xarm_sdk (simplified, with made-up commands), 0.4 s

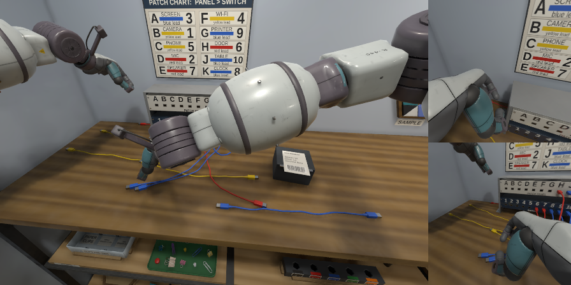R 673 165 99, 6 53 -84, 99 -11 0, 14, tips 24 35 133, 26 82 135, 9 55 93. L 979 256 251, 19 -53 -83, -94 -34 -1, 14, tips 24 -34 133, 26 -82 135, 9 -54 93. Base. Head -5 34. Camera 263 -8 459, 83 -7 -56, -9 -100 0
right.set_servo_cartesian([673.0, 164.6, 99.2, 179.8, -32.5, 83.7])
right.set_gripper_position(98)
right.move_thumb(24.1, 34.6, 133.0)
right.move_index(26.1, 82.5, 135.2)
right.move_middle(8.8, 54.8, 92.5)
left.set_servo_cartesian([978.8, 255.7, 251.4, -179.6, -34.1, -70.5])
left.set_gripper_position(100)
left.move_thumb(23.8, -34.0, 133.1)
left.move_index(25.8, -82.4, 135.4)
left.move_middle(8.9, -54.5, 93.1)
base.move(0.0, 0.0, 0.0)
head.move(-4.9, 33.9)

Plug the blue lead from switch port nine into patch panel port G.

right.set_servo_cartesian([662.7, 178.7, 46.4, 179.8, -32.6, 94.9])
right.set_gripper_position(97)
right.move_thumb(24.3, 35.2, 133.1)
right.move_index(26.0, 81.8, 135.4)
right.move_middle(8.8, 54.8, 92.6)
left.set_servo_cartesian([978.6, 256.1, 251.4, -179.6, -34.1, -70.5])
left.move_thumb(23.8, -33.8, 133.1)
left.move_index(25.0, -81.9, 134.7)
left.move_middle(8.9, -54.5, 92.3)
